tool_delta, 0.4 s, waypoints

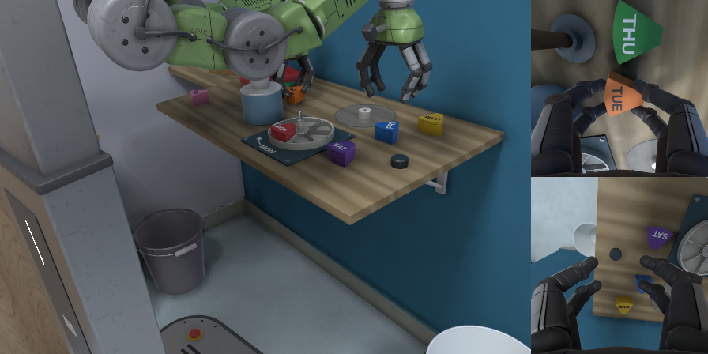R 213 296 826, 0 100 0, -72 0 70, 53, tips 18 -35 146, 18 34 147, -18 34 147, -18 -34 147. L 42 422 1254, 0 100 0, 91 0 42, 32, tips 19 24 146, 18 -24 146, -18 -23 146, -18 24 146. Base. Camera 463, -4 49 87, 100 9 0

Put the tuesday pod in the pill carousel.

R500500500500500500499t500500500i500501500m500501500r500499500 L459501455500500500485t500493498i500511497m500511497r500489497 B500500500
